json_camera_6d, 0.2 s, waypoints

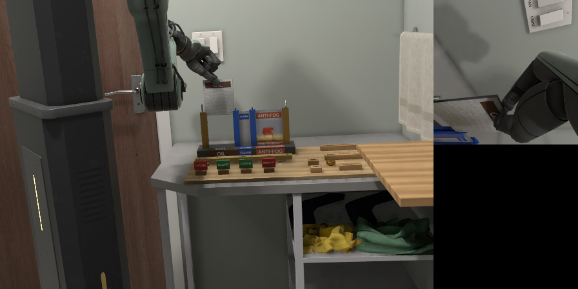R -1 -215 1706, 69 70 19, 15 -39 91, 0, tips 20 44 148, 23 61 150, 8 54 76, -13 52 67. Base. Camera 444, -7 -97 -23
{"arm": {"position": [-0.001, -0.215, 1.706], "rotation": [-0.707, 0.601, 0.374, 0.146, -0.392, 0.908], "gripper": 0.000, "thumb": [0.020, 0.044, 0.148], "index": [0.023, 0.061, 0.150], "middle": [0.008, 0.054, 0.076], "ring": [-0.013, 0.052, 0.067]}, "base": [0.000, 0.000, 0.000]}

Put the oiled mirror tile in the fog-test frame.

{"arm": {"position": [0.001, -0.192, 1.710], "rotation": [-0.706, 0.601, 0.373, 0.146, -0.392, 0.908], "gripper": 0.000, "thumb": [0.021, 0.055, 0.144], "index": [0.024, 0.049, 0.145], "middle": [0.008, 0.053, 0.077], "ring": [-0.013, 0.052, 0.067]}, "base": [0.000, 0.000, 0.000]}
